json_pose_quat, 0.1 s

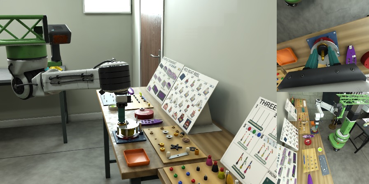R 710 65 101, 0 0 -100, 22 97 0, 34. Base. Camera 372 -1070 564, 34 90 -27, 94 -35 -1
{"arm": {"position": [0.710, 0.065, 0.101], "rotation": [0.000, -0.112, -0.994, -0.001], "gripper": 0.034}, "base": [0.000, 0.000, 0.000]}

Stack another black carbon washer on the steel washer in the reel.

{"arm": {"position": [0.709, 0.065, 0.096], "gripper": 0.000}}
